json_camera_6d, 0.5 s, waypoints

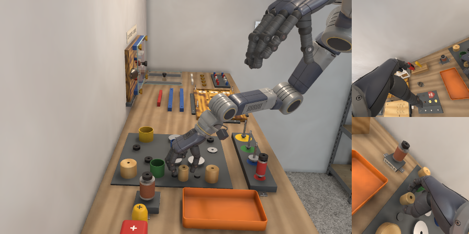R 25 169 941, -4 91 41, -99 3 -15, 42, tips 15 19 124, 24 75 125, 6 76 125, -10 40 66, -21 39 60. L 189 -106 529, -3 91 41, 97 -7 23, 96, tips 15 12 123, 21 -106 124, 4 -106 125, -13 -107 122, -28 -104 102. Base. Camera 574, 4 -91 -41
{"right": {"position": [0.025, 0.169, 0.941], "rotation": [0.151, 0.412, -0.899, -0.988, 0.028, -0.153], "gripper": 0.042, "thumb": [0.015, 0.019, 0.124], "index": [0.024, 0.075, 0.125], "middle": [0.006, 0.076, 0.125], "ring": [-0.010, 0.040, 0.066], "little": [-0.021, 0.039, 0.060]}, "left": {"position": [0.189, -0.106, 0.529], "rotation": [-0.243, -0.403, 0.882, 0.970, -0.070, 0.235], "gripper": 0.096, "thumb": [0.015, 0.012, 0.123], "index": [0.021, -0.106, 0.124], "middle": [0.004, -0.106, 0.125], "ring": [-0.013, -0.107, 0.122], "little": [-0.028, -0.104, 0.102]}, "base": [0.000, 0.000, 0.000]}

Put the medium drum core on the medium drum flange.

{"right": {"position": [0.024, 0.167, 0.940], "rotation": [0.150, 0.412, -0.899, -0.988, 0.028, -0.153], "gripper": 0.025, "thumb": [0.015, 0.025, 0.124], "index": [0.024, 0.069, 0.125], "middle": [0.006, 0.069, 0.125], "ring": [-0.010, 0.040, 0.066], "little": [-0.021, 0.039, 0.060]}, "left": {"position": [0.189, -0.106, 0.529], "rotation": [-0.243, -0.403, 0.882, 0.970, -0.070, 0.235], "gripper": 0.096, "thumb": [0.015, 0.012, 0.123], "index": [0.021, -0.106, 0.124], "middle": [0.004, -0.106, 0.125], "ring": [-0.013, -0.107, 0.122], "little": [-0.028, -0.104, 0.102]}, "base": [0.000, 0.000, 0.001]}
